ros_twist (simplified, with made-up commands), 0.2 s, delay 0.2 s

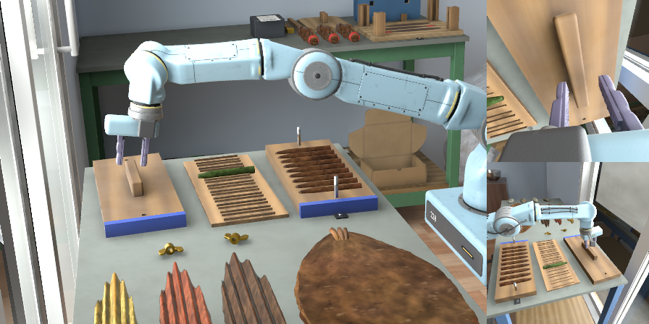R 802 -83 79, 18 2 -98, 98 7 19, 37. Camera 813 1495 627, -13 -93 -34, -99 16 -5

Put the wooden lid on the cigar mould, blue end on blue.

twist: {linear: {x: -0.001, y: 0.007, z: -0.070}, angular: {x: 0.00, y: 0.00, z: 0.00}}
gripper: {position: 0.037}
